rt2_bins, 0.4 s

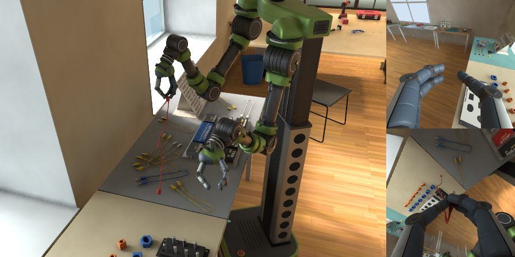R 546 63 560, 1 23 -97, -94 -34 -9, 3, tips 0 -11 144, 12 3 143, -12 14 147. L 470 639 512, 15 92 -35, 98 -19 -8, 24, tips 0 21 145, 12 -20 146, -12 -20 146. Base. Camera 700 1493 1313, -16 -82 -55, -98 20 -2

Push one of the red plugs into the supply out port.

0 128 128 128 128 128 128 255 128 128 128 128 128 128 128 128 128 128 128 128 128 128 128 206 128 128 128 128 128 128 128 128 128 128 128 128
